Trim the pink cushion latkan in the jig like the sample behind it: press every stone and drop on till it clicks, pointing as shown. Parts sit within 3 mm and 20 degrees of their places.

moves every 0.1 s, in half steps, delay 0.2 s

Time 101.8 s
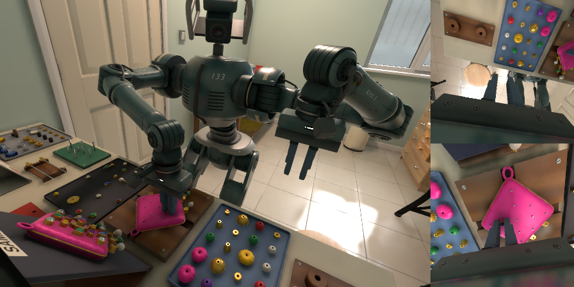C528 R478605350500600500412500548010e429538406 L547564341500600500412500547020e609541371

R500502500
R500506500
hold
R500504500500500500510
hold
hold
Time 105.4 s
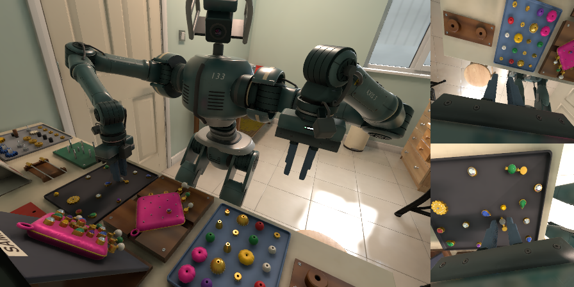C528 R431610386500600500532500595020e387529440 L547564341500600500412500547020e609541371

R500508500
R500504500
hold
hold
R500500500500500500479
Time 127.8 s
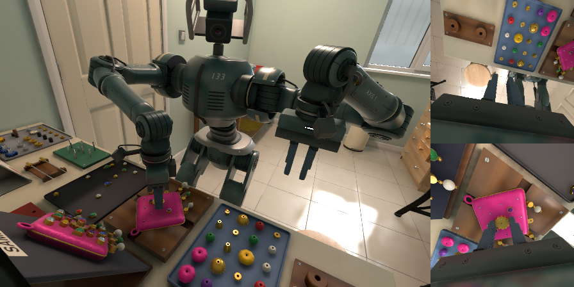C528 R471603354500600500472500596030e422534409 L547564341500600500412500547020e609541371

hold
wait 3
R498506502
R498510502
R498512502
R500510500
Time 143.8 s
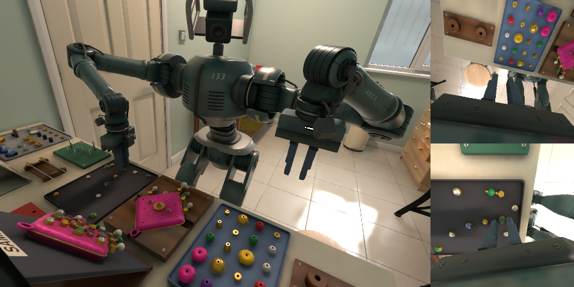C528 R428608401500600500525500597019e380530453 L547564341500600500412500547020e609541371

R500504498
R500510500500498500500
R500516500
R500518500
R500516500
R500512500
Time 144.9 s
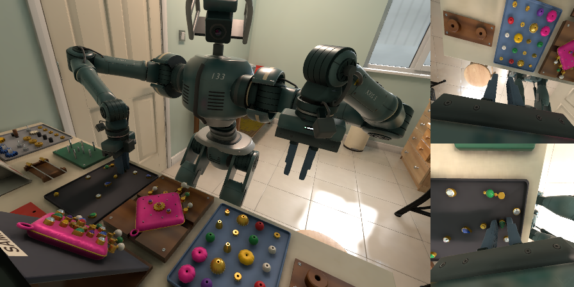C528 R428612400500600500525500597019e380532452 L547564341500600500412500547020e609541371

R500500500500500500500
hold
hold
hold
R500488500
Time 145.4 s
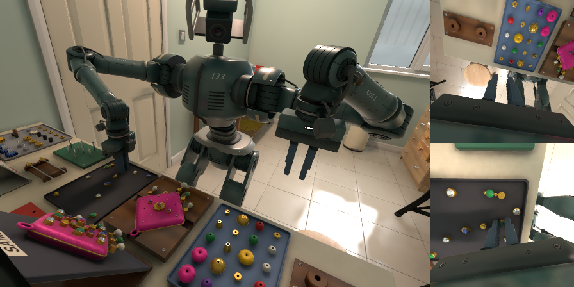C528 R428612400500600500525500597012e380532452 L547564341500600500412500547020e609541371

R500474498
R506462492500506500500
R517458481500516500500
R532460464500530500500e524472459
R545462446500542500500
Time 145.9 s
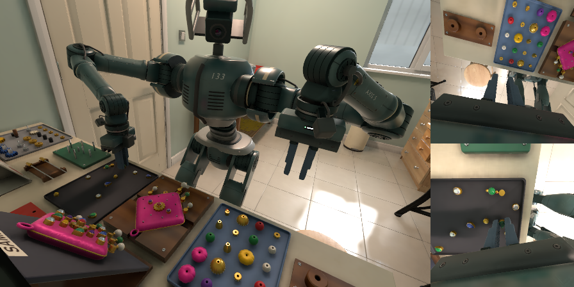C528 R430605399500600500530500595012e381529451 L547564341500600500412500547020e609541371

R558470429500554500500
R567478418500564500500
R573490412500570500500
R577496408498574500500e579494412
R579500404498576500500e587498419
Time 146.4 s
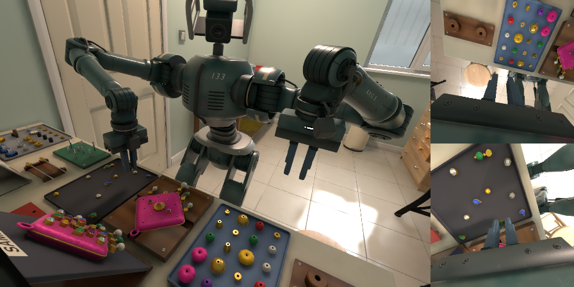C528 R445598380499600501573500568012e395524431 L547564341500600500412500547020e609541371

R579502404498576500500e592506425
R575508408498572500500e594516433
R571512414496568500500
R562514425496560500500
R550514437498550500500
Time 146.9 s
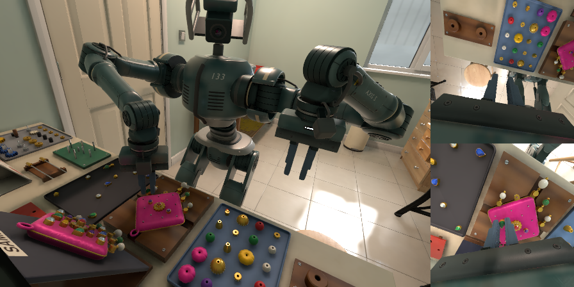C528 R466600356500600501600500508012e420527411 L547564341500600500412500547020e609541371

R532512456498536500500
R520510473498522500500
R509506486498510500500
R502504494
hold
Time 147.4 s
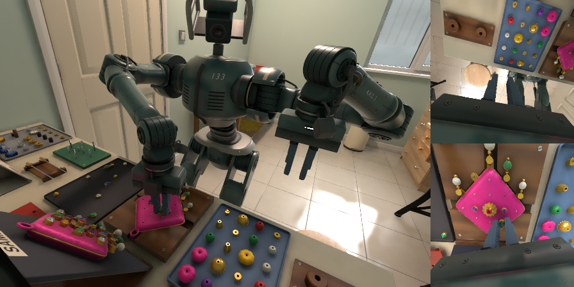C528 R475602345500600500598500479012e433532406 L547564341500600500412500547020e609541371

R498502500
hold
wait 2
R500504502
R500508502502500500500
R500512502
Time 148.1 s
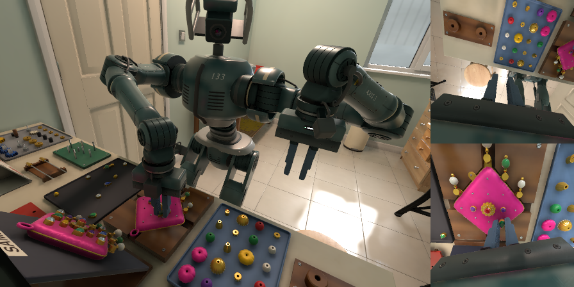C528 R475603345500600500598500479012e433532406 L547564341500600500412500547020e609541371

R500512502
R500510500
R498510500
R500512500
R500514500
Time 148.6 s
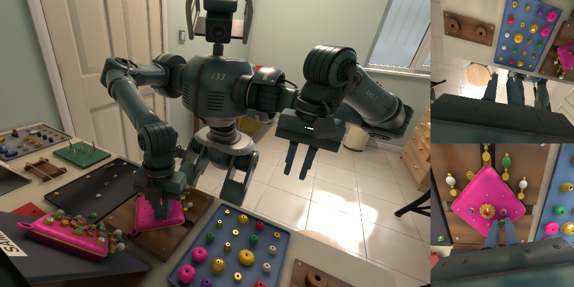C528 R475606345500600500598500479012e433534405 L547564341500600500412500547020e609541371

R500522500
R500528500
R500532500
R500534500
hold
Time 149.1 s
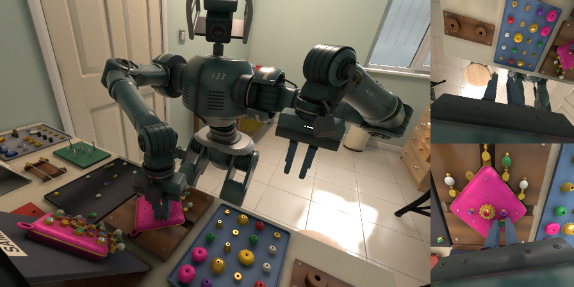C528 R475606345500600500598500479012e433534405 L547564341499600500412500547020e609541371

R500534500
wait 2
R500522500
R500512500
R500504500
R500498500
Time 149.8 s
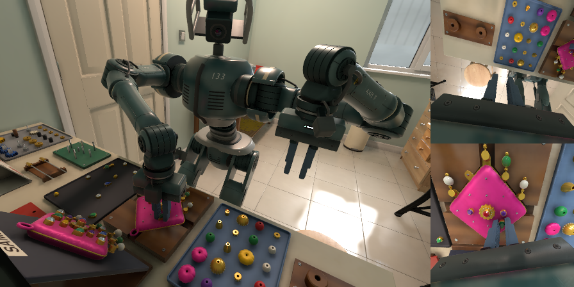C528 R475607345500600500598500479012e433534405 L547564341500600500412500547020e609541371

R500494500
R500492500
hold
hold
hold
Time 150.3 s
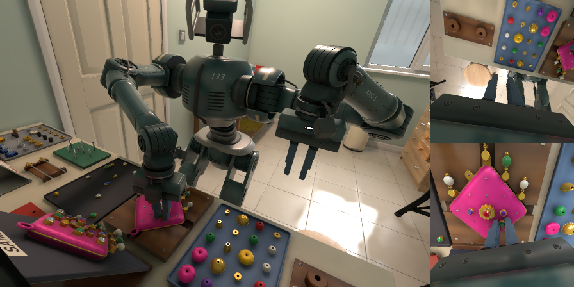C528 R475606345500600500598500479012e433534405 L547564341500600500412500547020e609541371

R500502500
R500506500
hold
R500504500500500500510
R498502500500500500508
hold
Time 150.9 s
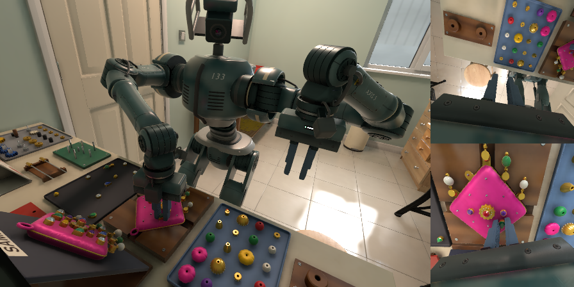C528 R475606345500600500598500479013e433534405 L547564341500600500412500547020e609541371

hold
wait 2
R502488500
R500476502
R491472510
R477476519500504500500
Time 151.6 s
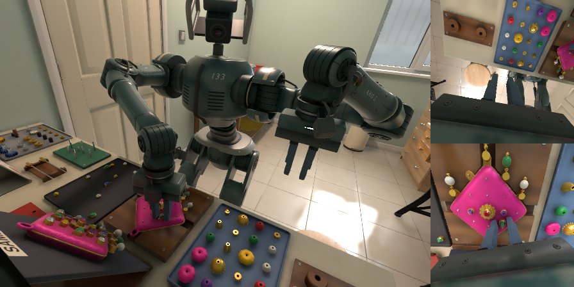C528 R475605345500600500598500479020e433533405 L547564341500600500412500547020e609541371

R458482538500508500500
R441486555500512500500
R422490572500516500500
R411492581500520500500e404460565
R403494591502520500500e404464577
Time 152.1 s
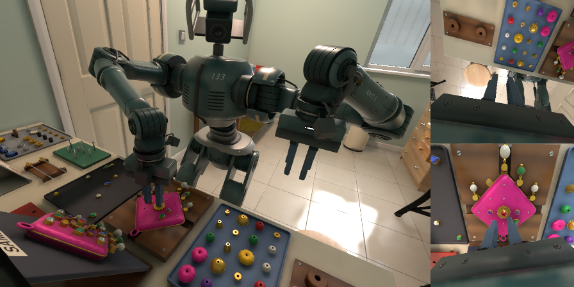C528 R464599355500600500596500472020e416525413 L547564341500600500412500547020e609541371

R397496596502520500500e405472589
R392500598502522500500e408480599
R392504598502522500500e416488608
R399512595502520500500e428498606
R405522589502520500500e438508605
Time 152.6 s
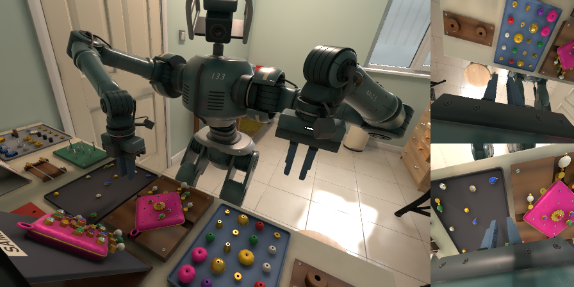C528 R438598379500600500589500454020e392518438 L546564341499600500412499547020e609541371

R416528577502518500500e451514595
R428528564502514500500
R449526545502510502500e473528557
R468524528500506502500e480532539
R485518513e489524519
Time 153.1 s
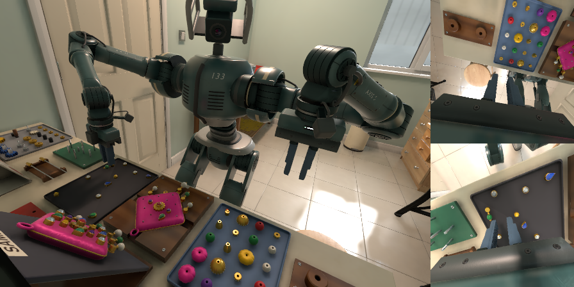C528 R415604400500600500581500441020e379522461 L547564341500600500412500547020e609541371

R496510504
R500504500
hold
hold
hold
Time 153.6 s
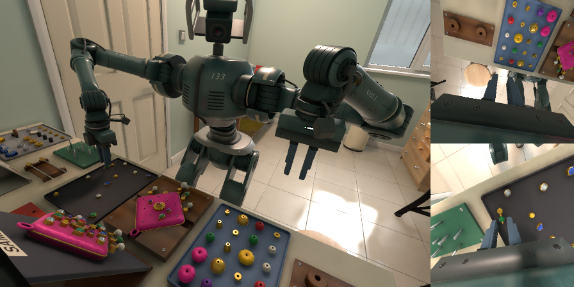C528 R413607402500600500580500440020e378526463 L547564341500600500412500547020e609541371

hold
R500504500502502500500
R500510502502504500500
R500514502
R500514502
R500510500
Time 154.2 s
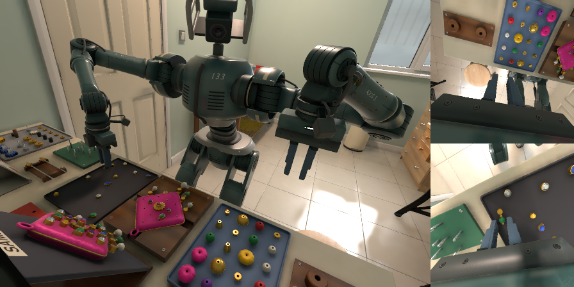C528 R413609403500600501579501438020e378526462 L547564341500600500412500547020e609541371

R500508500
R502504498
hold
R506500494
R508500492
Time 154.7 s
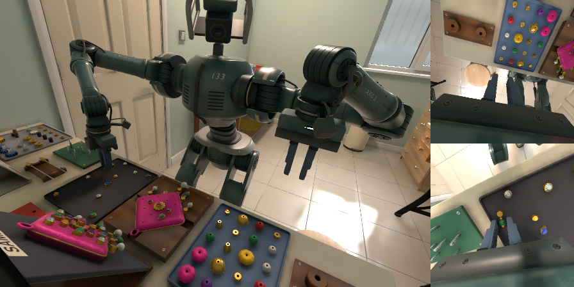C528 R413611402500600501579501438020e378527462 L547564341500600500412500547020e609541371

R510500493
R508500492
R506500494
R504500496
R500496500
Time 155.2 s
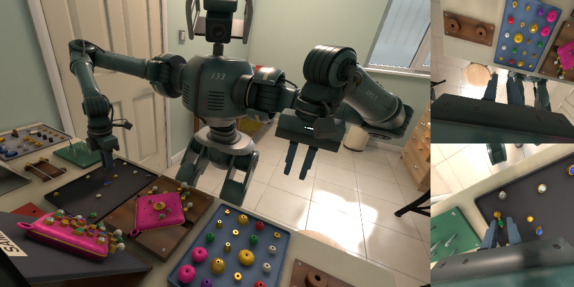C528 R415611401500600501579501438020e379527459 L547564341500600500412500547020e609541371

R496492504
R496488504
R498486502
R500488500
R500490500
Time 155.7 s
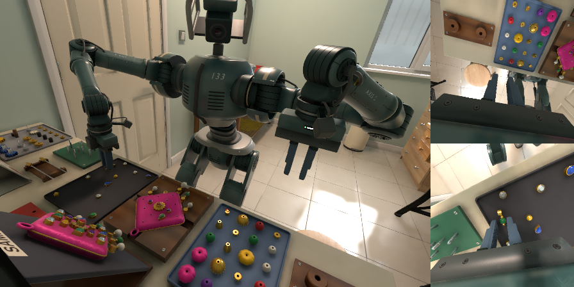C528 R415609401500600501579501438020e379526460 L547564341500600500412500547020e609541371

hold
hold
hold
R500506498498494498500
R502512498498490498500
